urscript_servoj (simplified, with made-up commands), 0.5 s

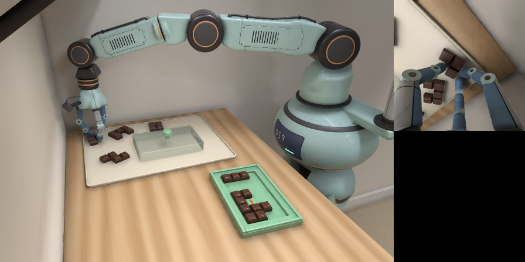R joints 18 73 28 5 73 57, 675 -207 22, 2 5 -100, 23 -97 -4, 25, tips 0 -38 146, 10 6 146, -10 6 147. Torso joints 310. Base. Camera 670 684 484, -32 -82 -48, -94 35 2
servoj([0.3115, 1.2826, 0.4960, 0.0841, 1.2726, 0.9999])
rq_move(211)
set_thumb([0.000, -0.038, 0.146])
set_index([0.010, 0.006, 0.146])
set_middle([-0.010, 0.006, 0.147])
set_torso([0.310])
set_base([0.000, 0.000, 0.0000])

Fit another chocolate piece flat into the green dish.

servoj([0.3113, 1.2875, 0.4935, 0.0842, 1.2703, 0.9998])
rq_move(215)
set_thumb([0.000, -0.034, 0.148])
set_index([0.010, 0.006, 0.147])
set_middle([-0.011, 0.006, 0.147])
